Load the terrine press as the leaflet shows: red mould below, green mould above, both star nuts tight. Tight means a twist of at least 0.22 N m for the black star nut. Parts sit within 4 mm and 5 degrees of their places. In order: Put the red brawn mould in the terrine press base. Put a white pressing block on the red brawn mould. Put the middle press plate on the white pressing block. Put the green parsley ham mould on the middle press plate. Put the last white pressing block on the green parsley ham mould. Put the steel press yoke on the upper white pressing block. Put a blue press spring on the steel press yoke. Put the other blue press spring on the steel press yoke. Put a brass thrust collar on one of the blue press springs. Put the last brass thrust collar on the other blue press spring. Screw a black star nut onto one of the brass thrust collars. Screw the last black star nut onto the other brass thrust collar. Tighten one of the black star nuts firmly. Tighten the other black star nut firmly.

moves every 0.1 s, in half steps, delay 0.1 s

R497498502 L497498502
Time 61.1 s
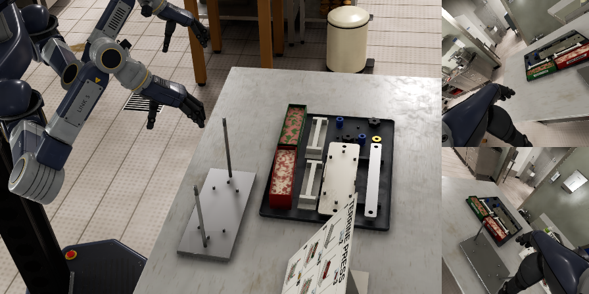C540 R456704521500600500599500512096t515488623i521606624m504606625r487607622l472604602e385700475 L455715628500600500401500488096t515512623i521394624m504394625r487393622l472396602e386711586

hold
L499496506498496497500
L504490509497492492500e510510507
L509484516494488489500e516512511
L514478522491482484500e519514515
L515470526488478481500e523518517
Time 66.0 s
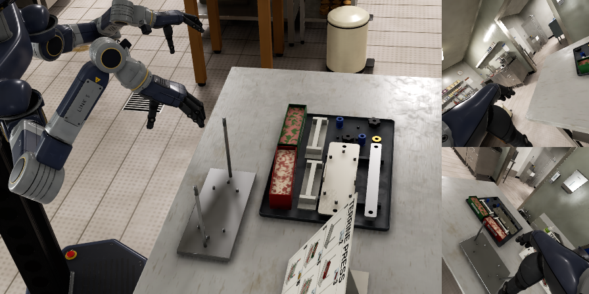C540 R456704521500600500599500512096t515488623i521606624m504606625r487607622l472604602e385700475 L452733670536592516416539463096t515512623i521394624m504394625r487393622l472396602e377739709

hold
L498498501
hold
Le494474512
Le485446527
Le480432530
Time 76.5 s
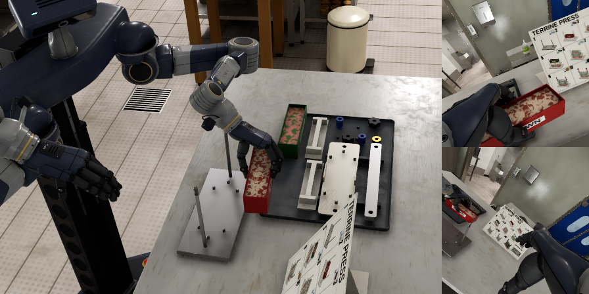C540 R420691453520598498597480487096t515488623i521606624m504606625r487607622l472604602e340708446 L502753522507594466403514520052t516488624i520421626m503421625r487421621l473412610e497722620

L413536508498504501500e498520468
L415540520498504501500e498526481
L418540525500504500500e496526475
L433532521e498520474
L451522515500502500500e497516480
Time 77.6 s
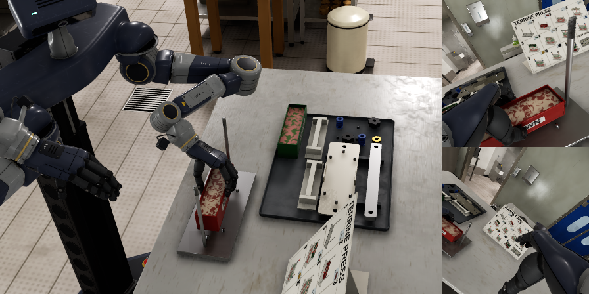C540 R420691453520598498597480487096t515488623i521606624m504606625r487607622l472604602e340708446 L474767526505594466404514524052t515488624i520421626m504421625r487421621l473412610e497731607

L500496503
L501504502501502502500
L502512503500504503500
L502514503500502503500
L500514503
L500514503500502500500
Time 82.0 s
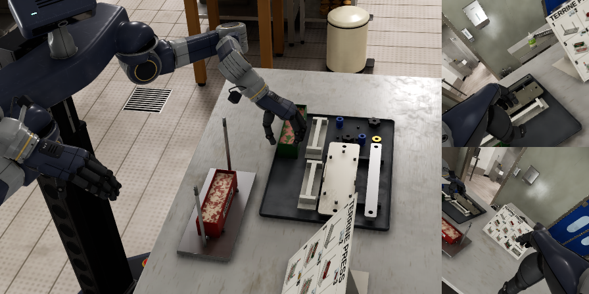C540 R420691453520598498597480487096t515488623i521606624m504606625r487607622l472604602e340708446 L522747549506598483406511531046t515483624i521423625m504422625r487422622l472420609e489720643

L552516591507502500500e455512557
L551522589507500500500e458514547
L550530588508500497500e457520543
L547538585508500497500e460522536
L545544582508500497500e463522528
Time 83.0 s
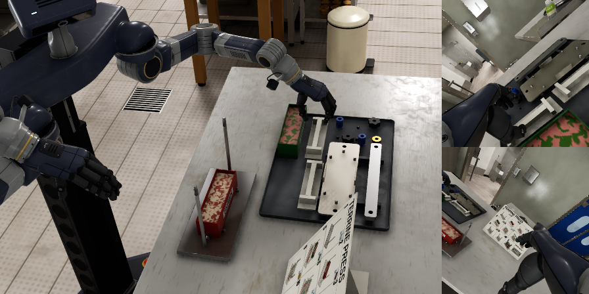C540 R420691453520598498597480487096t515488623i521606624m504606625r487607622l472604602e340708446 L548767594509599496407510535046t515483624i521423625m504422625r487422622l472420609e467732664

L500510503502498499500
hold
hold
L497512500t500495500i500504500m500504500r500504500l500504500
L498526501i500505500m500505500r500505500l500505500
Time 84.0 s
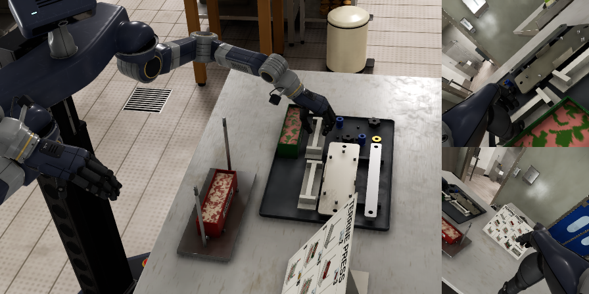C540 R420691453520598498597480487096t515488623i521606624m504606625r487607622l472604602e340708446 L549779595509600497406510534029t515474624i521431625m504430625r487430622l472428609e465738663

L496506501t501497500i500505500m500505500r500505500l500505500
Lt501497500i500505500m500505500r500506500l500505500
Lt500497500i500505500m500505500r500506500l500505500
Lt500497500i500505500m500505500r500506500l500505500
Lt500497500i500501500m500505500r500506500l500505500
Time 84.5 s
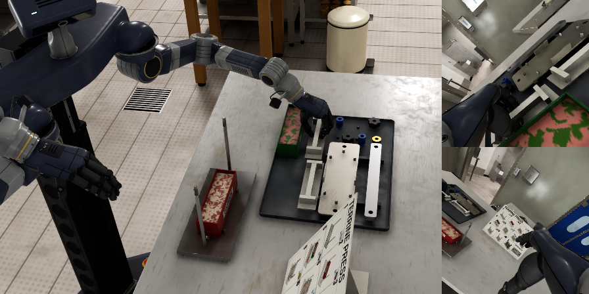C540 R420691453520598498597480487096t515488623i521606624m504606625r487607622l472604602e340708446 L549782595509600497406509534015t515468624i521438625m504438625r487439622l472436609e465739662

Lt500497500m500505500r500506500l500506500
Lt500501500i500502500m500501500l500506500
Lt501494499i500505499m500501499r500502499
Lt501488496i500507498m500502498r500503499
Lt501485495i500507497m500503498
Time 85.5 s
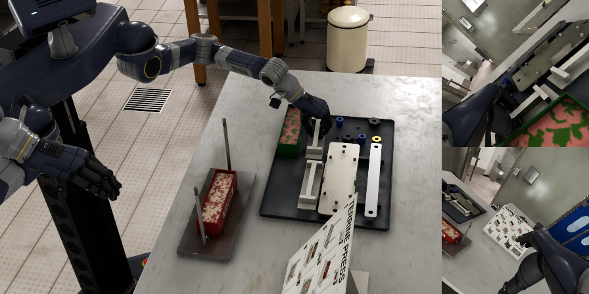C540 R420691453520598498597480487096t515488623i521606624m504606625r487607622l472604602e340708446 L549782595509600497406510534009t516467624i521442626m504443625r487445622l472446609e465739662

L498444501
L498418501e515456506
L496402498e518446507
L487400487e521444501
L477412470e525450493
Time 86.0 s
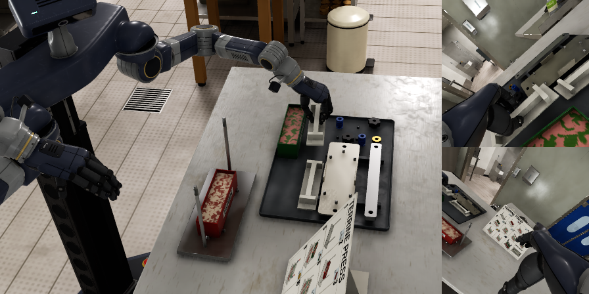C540 R420691453520598498597480487096t515488623i521606624m504606625r487607622l472604602e340708446 L549765595509600497406510534009t516467624i520442626m504443625r488446622l472446609e467730664

L462444444500500497500t499485495e524468489
L449476423499500496500e530482477
L443492415499500496500e534492472
L442496414499502496500e541494458
L440498412499502496500e545494453
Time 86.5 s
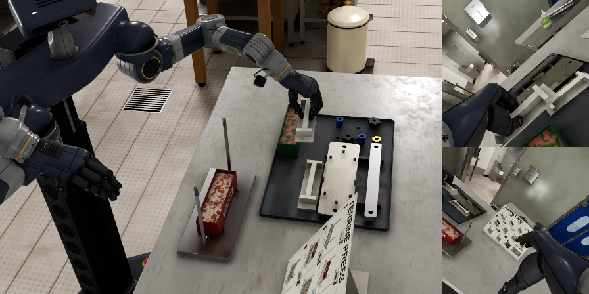C540 R420691453520598498597480487096t515488623i521606624m504606625r487607622l472604602e340708446 L538752579512599497407512534009t515467624i520442626m503443625r488446622l472446609e475722660

L442500414499500496500e549494442
L442500414499500496500e552490430
L442498414501502494500e552488423
L442498414e550488417
L442498414499500496500e545490405
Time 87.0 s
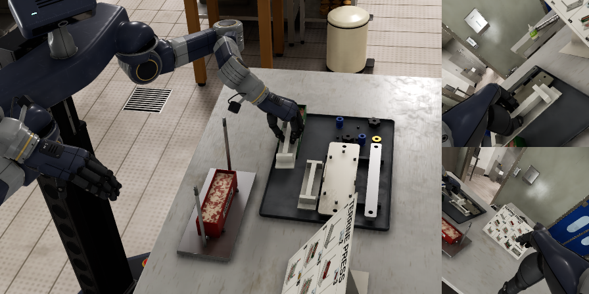C540 R420691453520598498597480487096t515488623i521606624m504606625r487607622l472604602e340708446 L523752554517599497408517535009t515467624i520442626m503443625r488446622l472446609e488720643

L442498414499500496500e539492397
L441498417499500496500e531488393
L436502420499500496500
L430504428501502494500
L417510448501502494500
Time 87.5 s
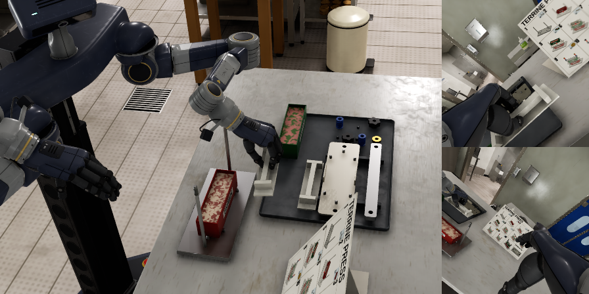C540 R420691453520598498597480487096t515488623i521606624m504606625r487607622l472604602e340708446 L507753530521598496409521535009t515467624i520442626m503443625r488446622l472446609e498718615

L407516473499500496500e497504417
L400522498499500496500e494490426
L402524517499500496500e493466435
L421520522499500496500e492456443
L443514518e490450454
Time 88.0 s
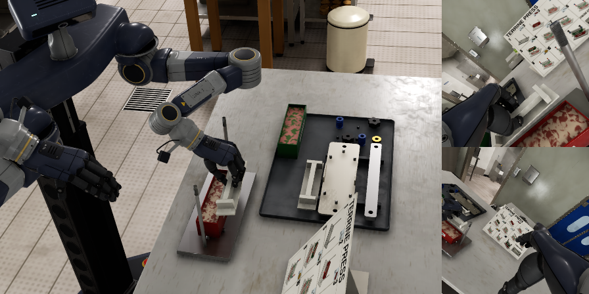C540 R420691453520598498597480487096t515488623i521606624m504606625r487607622l472604602e340708446 L482758523526597496410526535009t515467624i520442626m503443625r488446622l472446609e498715592

L467510513e491466472
L488502507e493478488
hold
hold
hold
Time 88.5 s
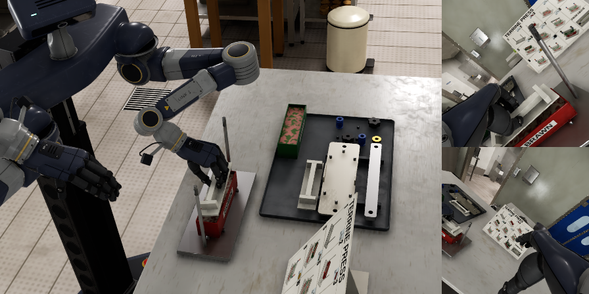C540 R420691453520598498597480487096t515488623i521606624m504606625r487607622l472604602e340708446 L474760526527596496410527535009t515467624i520442626m503443625r488446622l472446609e496707585

hold
hold
Lt498485495i500508497m501502499
hold
L499500506
hold
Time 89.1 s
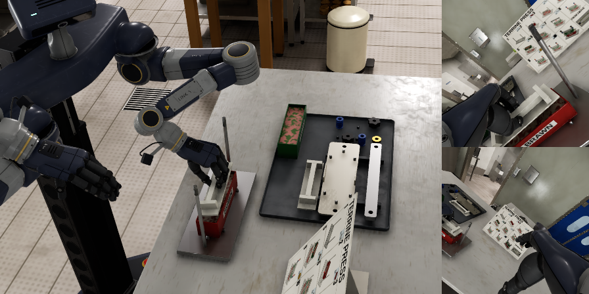C540 R420691453520598498597480487096t515488623i521606624m504606625r487607622l472604602e340708446 L474760526527596496410526535009t515467624i521442625m504443625r488445622l472446609e496707585

hold
hold
L500504500500504497500e499490498
L500512500502508496500e500482500
L500514503e499484498
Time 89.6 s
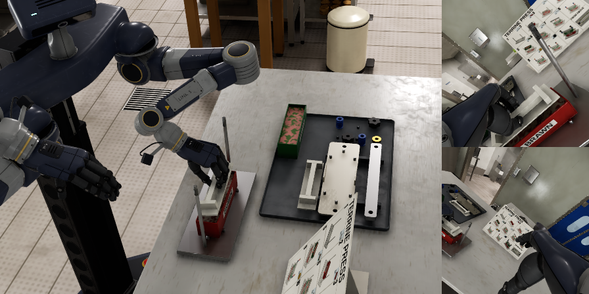C540 R420691453520598498597480487096t515488623i521606624m504606625r487607622l472604602e340708446 L474761526527596496411527536009t515467624i521442625m504443625r488445622l472446609e496706585

L500514503e496488495
L499508498e498486494
L498504497498500501500e494484492
L497504500496500501500e498484497
L496506505492500503500e497490502
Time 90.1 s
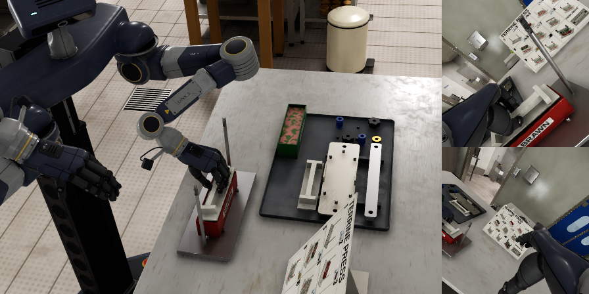C540 R420691453520598498597480487096t515488623i521606624m504606625r487607622l472604602e340708446 L474764525528596496412527538009t515467624i521442625m504443625r488445622l472446609e495702583

L493504508494500502500
L490502507498500501500
L496506505503500510500
L504510502506500521500
L511510501507500525500
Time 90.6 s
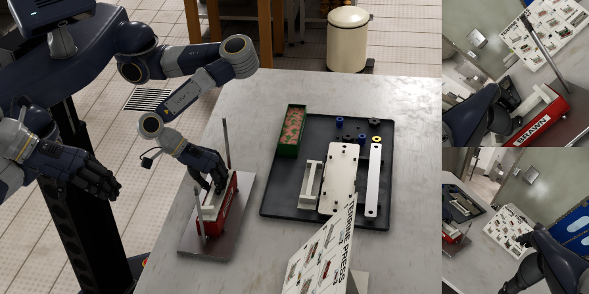C540 R420691453520598498597480487096t515488623i521606624m504606625r487607622l472604602e340708446 L473766525524597493411525538009t515466624i521441625m504443625r488445622l472446609e496702585

L513506500505500524500
L508502501503500513500e505496526
L502500503501500504500
hold
hold
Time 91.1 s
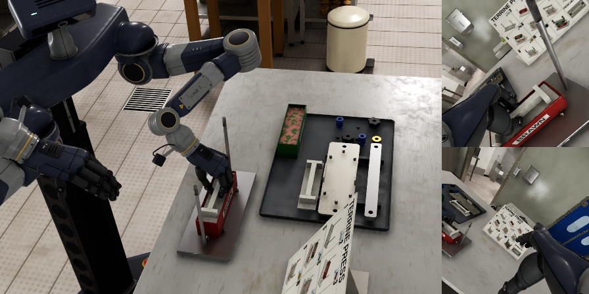C540 R420691453520598498597480487096t515488623i521606624m504606625r487607622l472604602e340708446 L474768525508600497408508538009t515466624i521441625m504443625r488445622l472446609e498702593

Lt500489496i500506498m500502499
Lt500496499i500502500m500501500r500501500
Lt500501500i500499500m500499500r500499500l500499500
L500496503t500502500i500498500m500498500r500497500l500497500
L500476503t500503500i500496500m500496500r500496500l500496500
L504452502t500503500i500496500m500495500r500495500l500495500
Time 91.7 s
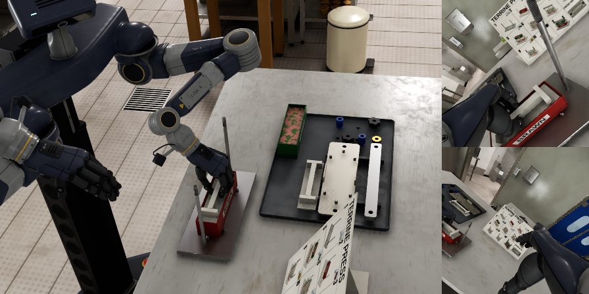C540 R420691453520598498597480487096t515488623i521606624m504606625r487607622l472604602e340708446 L474767525508600498408508538014t515469624i521440626m504441625r488443622l472444609e498702593

L529446495t500511500i500489500m500487500r500486499l500483500
L561454488500498500500t500517500i500482500m500481500r500482499l500477500e500478536
L582472482500496500500t500523500i500476500m500477500r500479500l500473499e502484539
L592490482500496500500t500525500i500475500m500476500r500477501l500478498e503498533
L597500491498496501500t500523499i500479500m500476500r500476500l501481495e502508536
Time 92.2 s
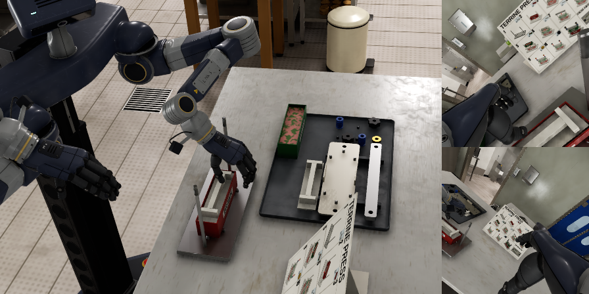C540 R420691453520598498597480487096t515488623i521606624m504606625r487607622l472604602e340708446 L489756522508600498407508537061t515491625i521415626m504416626r487419622l472414609e498697601

L599506505498494501500t500517498i500487499m500482499r500478499l501488495e502510539
L597512519499494498500i500491498m500490499l500490495
L593516529499496498500t500503499
L591518536499496498500
L590522542499496498500e497516545
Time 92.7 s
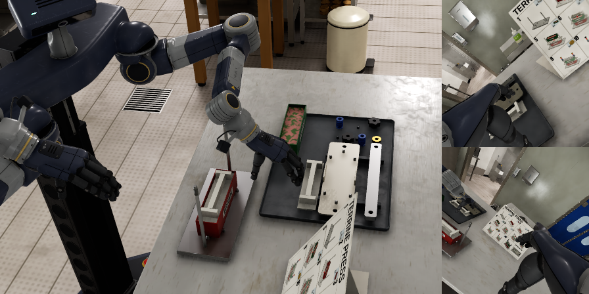C540 R420691453520598498597480487096t515488623i521606624m504606625r487607622l472604602e340708446 L516759525507600498406508533096t515512623i521394624m504394625r487393622l472396602e498700612

L587522544499496498500e496514544
L584522547498496501500e495516536
L584522547498496501500e496520531
L584522547499494498500e497522525
L584522547e496518521
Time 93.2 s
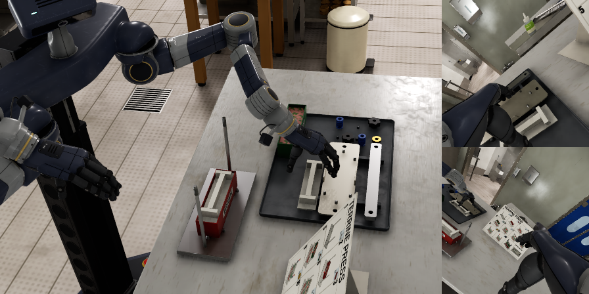C540 R420690453520598498597480487096t515488623i521606624m504606625r487607622l472604602e340708446 L540765537507600498404507529096t515512623i521394624m504394625r487393622l472395602e497705623

L582522545499496498500e499520511
L566518537499496498500e499514506
L549512528e502512499
L526506518500498500500
L508500507
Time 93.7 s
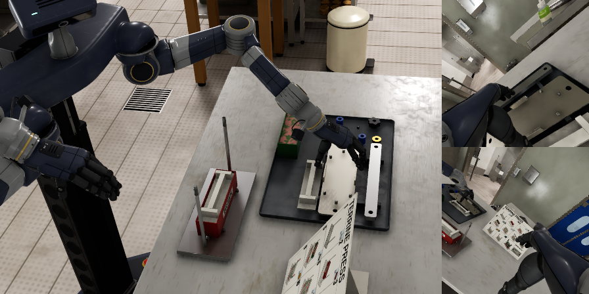C540 R420690453520598498597480487096t515488623i521606624m504606625r487607622l472604602e340708446 L559771547507600498404508526096t515512623i521394624m504394625r487393622l472395602e496709626

hold
L498498501
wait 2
Le502512496
Re500500500 L498498501e498536501
Le498554501
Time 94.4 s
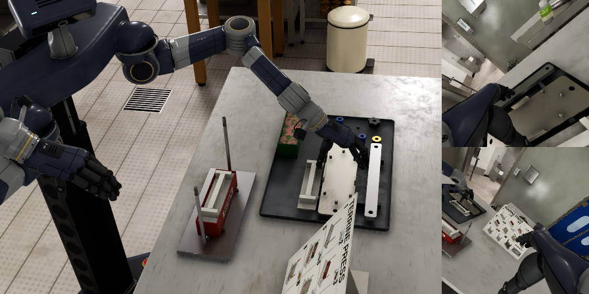C540 R420691453520598498597480487096t515488623i521606624m504606625r487607622l472604602e340708446 L559771547507600498404508526096t515512623i521394624m504394625r487393622l472395602e496710627

Le497552500
Le496548498
hold
hold
hold
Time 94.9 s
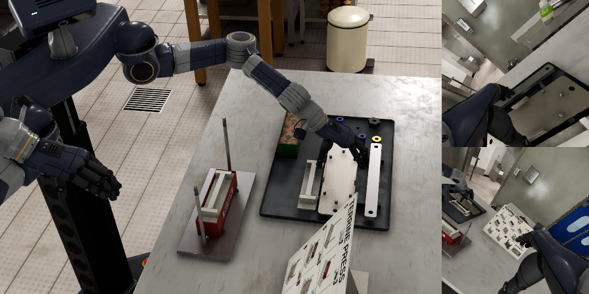C540 R420690453520598498597480487096t515488623i521606624m504606625r487607622l472604602e340708446 L559771547507600498404508525096t515512623i521394624m504394625r487393622l472395602e495722627

L497514500
L497532500
L499538498499500498500
L499534498
L497520500
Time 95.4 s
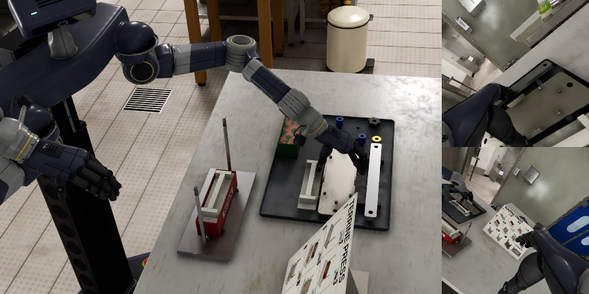C540 R420691453520598498597480487096t515488623i521606624m504606625r487607622l472604602e340708446 L559777547508600498404508525096t515512623i521394624m504394625r487393622l472395602e495725627

hold
hold
hold
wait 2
Lt500490501i500505501m500506500r500505500l500504502
hold
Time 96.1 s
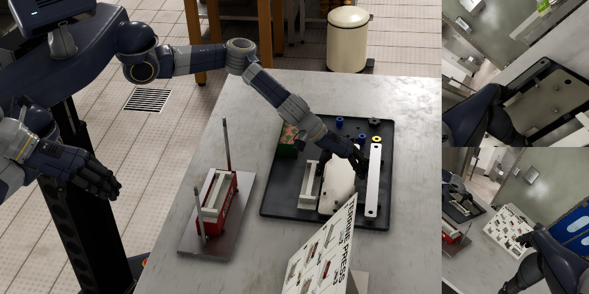C540 R420691453520598498597480487096t515488623i521606624m504606625r487607622l472604602e340708446 L559779546508600498404508525096t515512623i521394624m504394625r487394622l472396602e495727626

Lt500492501i500506501m500506500r500505500
Lt500498500i500506500m500506500r500505500
Lm500506500r500505500
Li500499500m500505500r500505500l500496498
Lt500489501i500503501m500501500r500506500
Lt501473501i500512502m500504501l500498499
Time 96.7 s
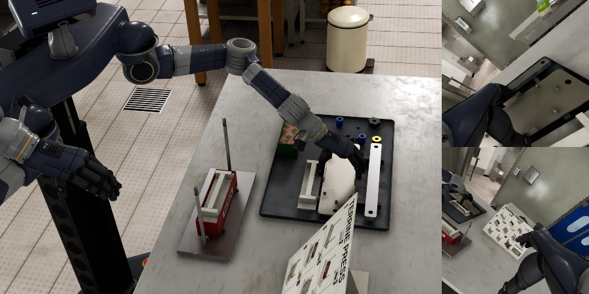C540 R420691453520598498597480487096t515488623i521606624m504606625r487607622l472604602e340708446 L559779546508600498404508525087t515504624i521402625m504404625r487404621l472397603e495727626

Lt502460498i500520501m500509500l500501501
Lt502457497i500521501m500511500r500506501
Lt501458496m500512500l500502501
Lm500511500l500502501
Li499520501l500503501
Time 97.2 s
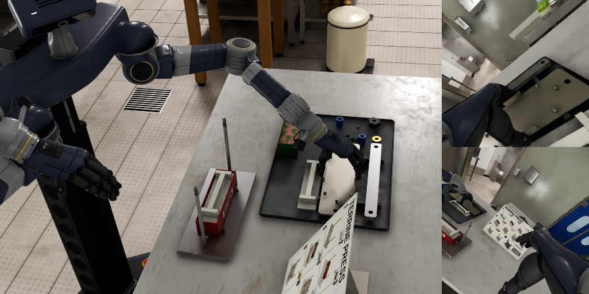C540 R420691453520598498597480487096t515488623i521606624m504606625r487607622l472604602e340708446 L559779546508600498404508526082t515501624i521404626m504404625r487404622l472399604e495727626

Ll500503501
Ll499503501
Ll499503501
L498496501l499502501
L500474503
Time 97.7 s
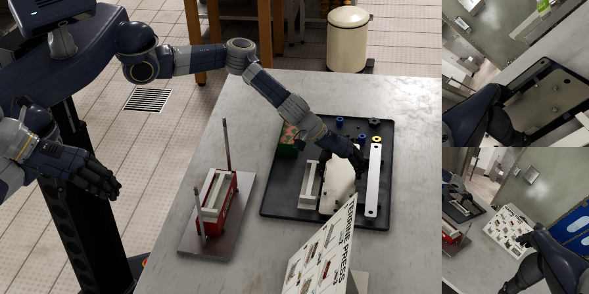C540 R420691453520598498597480487096t515488623i521606624m504606625r487607622l472604602e340708446 L559779546508600498404508526082t515501625i521404625m504404625r487404622l473410609e495727626

L496446501
L475426494500500500500
L454418482e508456494
L438422475e509456488
L427432468e508462481
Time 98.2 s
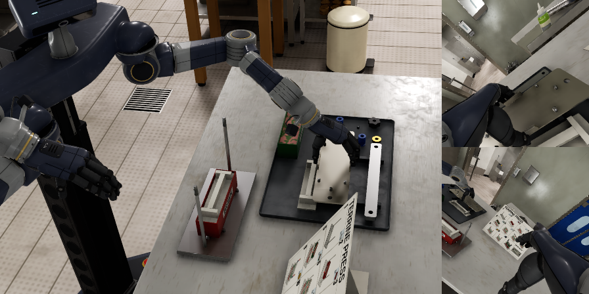C540 R420691453520598498597480487096t515488623i521606624m504606625r487607622l472604602e340708446 L552763544508600498404508525082t516501625i520404625m504404625r487404622l472408608e496720627

L423438466e507468480
L425436464e509464473
L422438464e508462464
L422438464e507462460
L423436466t499459496i500521501r501506500l500499500e505462461
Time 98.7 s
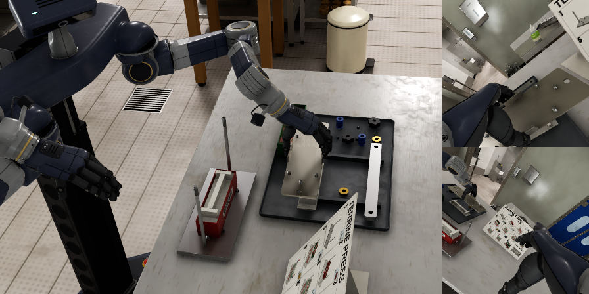C540 R420691453520598498597480487096t515488623i521606624m504606625r487607622l472604602e340708446 L532746534508600498404508525082t516501625i520404625m504404625r487404622l472408608e497710621

L423436466e503460455
L423438466e501460449
L424438467e498460448
L420440471e494458446
L413446476e493464448
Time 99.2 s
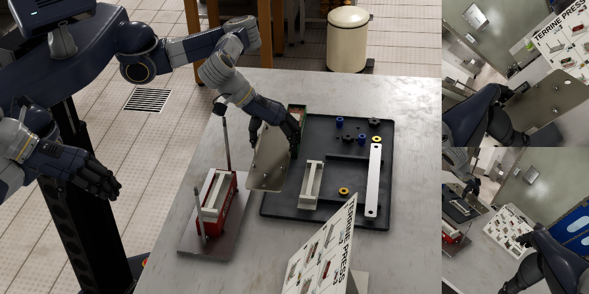C540 R420691453520598498597480487096t515488623i521606624m504606625r487607622l472604602e340708446 L511729524508600498404508525082t515501624i521404625m504404625r487403621l472409609e498699609

L407460488e491470452
L403474501e490472460
L400490514e486456478
L404502523e485462481
L421506525e490482477
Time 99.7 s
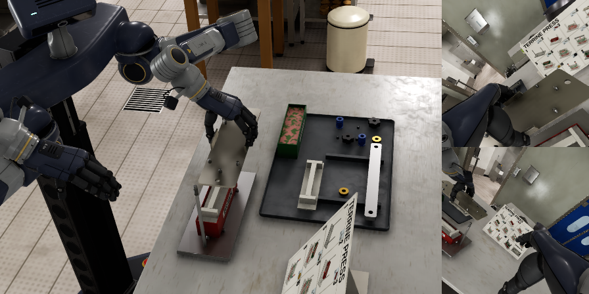C540 R420691453520598498597480487096t515488623i521606624m504606625r487607622l472604602e340708446 L485722522508600497404509526082t515501624i521404625m504404625r487403621l472409609e495688597

L442506519e494492479
L467504510
L486500505
hold
hold
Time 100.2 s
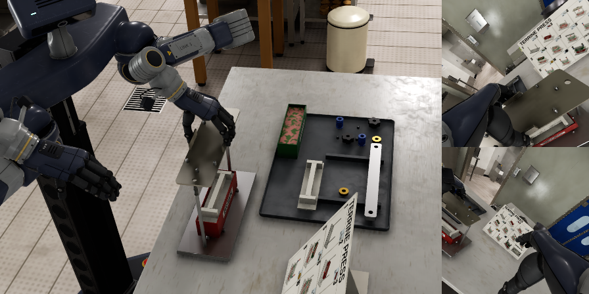C540 R420691453520598498597480487096t515488623i521606624m504606625r487607622l472604602e340708446 L474723525508600498404508526082t515501624i521404625m504404625r487403621l472409609e493685592

L500498503500502500500t501459496r501507501
hold
hold
L498504504
L498510504500500503500
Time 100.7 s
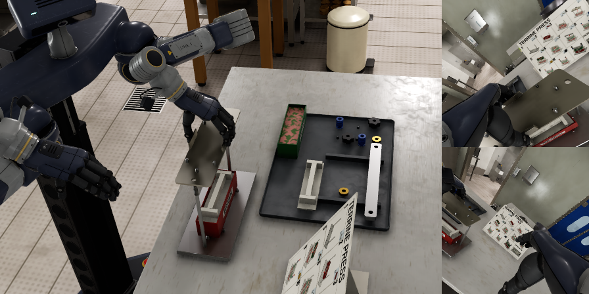C540 R420691453520598498597480487096t515488623i521606624m504606625r487607622l472604602e340708446 L474723525508600498404508526082t515501624i521404625m504404625r488403621l472409609e493685593

L500512503e501500504
L500512503e498492507
L498510504e500498503
L496510505e500502500
L498506504
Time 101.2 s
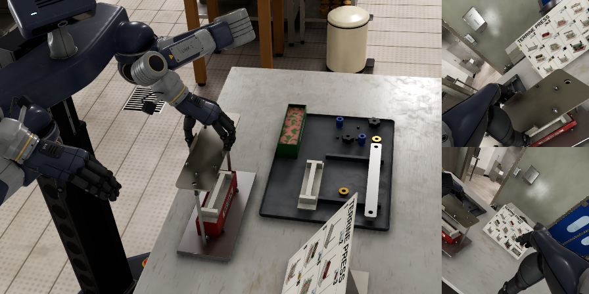C540 R420691453520598498597480487096t515488623i521606624m504606625r487607622l472604602e340708446 L473727525507600498404507526082t515501624i521404625m504404625r488403621l472409609e493686594

L501502502
L501502502
L501502504t502459496r500507501
L500504503e497496500
L498504504e495488504
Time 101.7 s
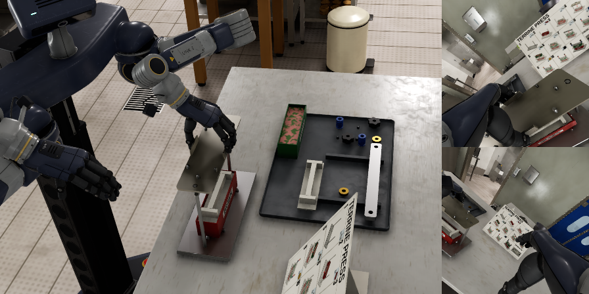C540 R420691453520598498597480487096t515488623i521606624m504606625r487607622l472604602e340708446 L474728525507600498404507526082t515501624i521404625m504404625r487403622l472409609e494686594

L498506504e497492502
L498508504
hold
hold
hold
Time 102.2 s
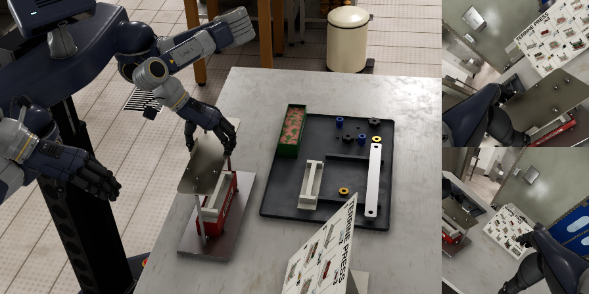C540 R420691453520598498597480487096t515488623i521606624m504606625r487607622l472604602e340708446 L474730525507600498404507526082t515501625i521404625m504404625r487404622l472409609e493685594

L498520504
L500546503
L500562503
L500570503e506528491
L498572504e506528491
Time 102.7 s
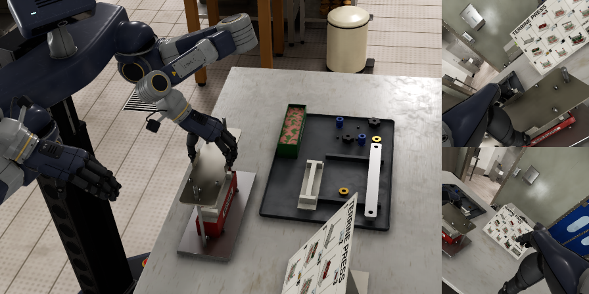C540 R420691453520598498597480487096t515488623i521606624m504606625r487607622l472604602e340708446 L474741525507600498404507526082t515501625i521404625m504404625r487404622l472409609e495690593

L498570504e504530489
L498566504
L500558503
L500542503
L498526504
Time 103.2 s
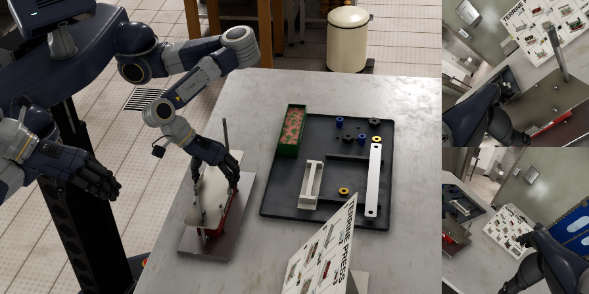C540 R420691453520598498597480487096t515488623i521606624m504606625r487607622l472604602e340708446 L474760525506600498404507526082t515501625i521404625m504404625r487404622l472409609e496698591

L498510504
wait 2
L500500503
L500502503t500469499i500516502m500509500r500505501
Lt500490501i500505501m500503500r500502500l500499500
Lt500501500i500499500m500499500r500499500
Lt500502500i500498500m500498500r500498500l500498499
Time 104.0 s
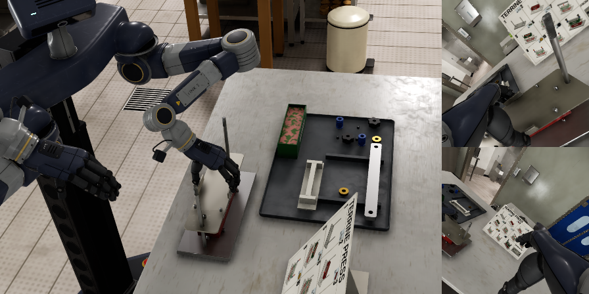C540 R420691453520598498597480487096t515488623i521606624m504606625r487607622l472604602e340708446 L474762525507600498404507526084t515502624i521403626m504403625r487403622l472408608e497700590

Lt500502500i500497500m500497500r500496500l500497499
Lt500503500i500499501m500496500r500496500l500496498
Lt500508499i500494499m500492500r500493500l500489494
Li500494498r500494500l500492496
Li500495498l499494497
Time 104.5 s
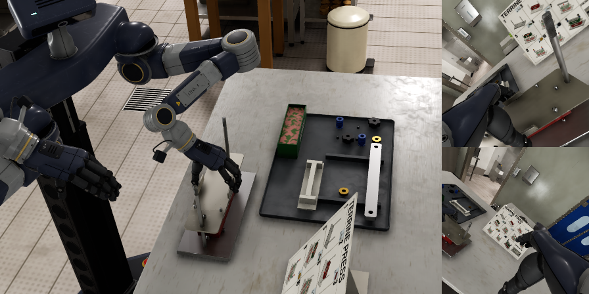C540 R420691453520598498597480487096t515488623i521606624m504606625r487607622l472604602e340708446 L474763525507600498404507526096t515510624i521396625m504396625r487396622l473402606e497700590

Li500498500l499495497
hold
hold
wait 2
Li500501501
hold
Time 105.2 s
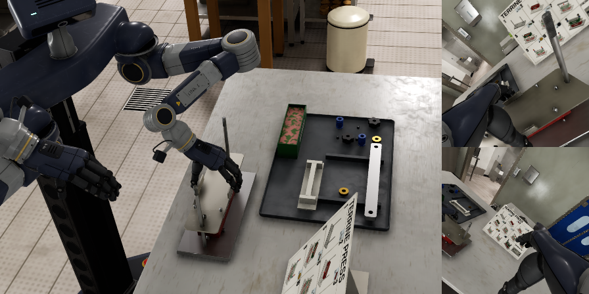C540 R420691453520598498597480487096t515488623i521606624m504606625r487607622l472604602e340708446 L474763525507600498404507526096t515512623i521394624m504394625r487393622l473398604e497701590

hold
hold
hold
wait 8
Le503514500
Le503534500
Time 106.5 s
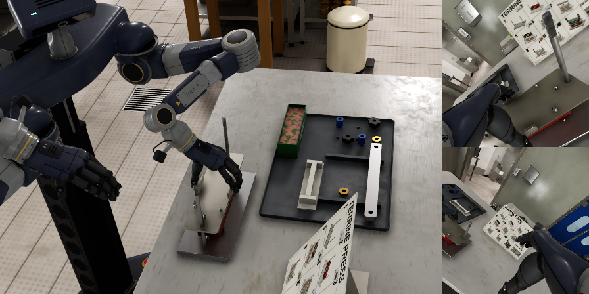C540 R420691453520598498597480487096t515488623i521606624m504606625r487607622l472604602e340708446 L474763525507600498404507526096t515512623i521395624m504394625r487393622l473398604e497700590

Le504548502
Le503554500
Le502540499
hold
hold
